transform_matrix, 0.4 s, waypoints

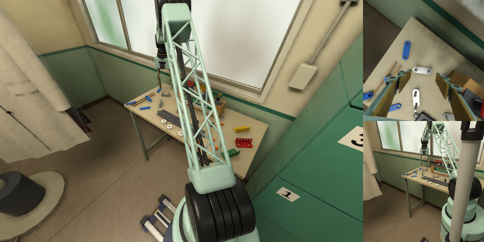R 782 -605 95, 0 0 -100, -88 -48 0, 88. Base. Camera 31 144 665, 45 -58 -68, -79 -61 0
matrix: 0.482 -0.876 -0.001 0.782 -0.876 -0.482 0.003 -0.605 -0.003 0.000 -1.000 0.095; gripper: 0.088
base: 0.000 0.000 0.000

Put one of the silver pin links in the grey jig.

matrix: 0.501 -0.865 -0.001 0.786 -0.865 -0.501 0.004 -0.604 -0.004 -0.001 -1.000 0.035
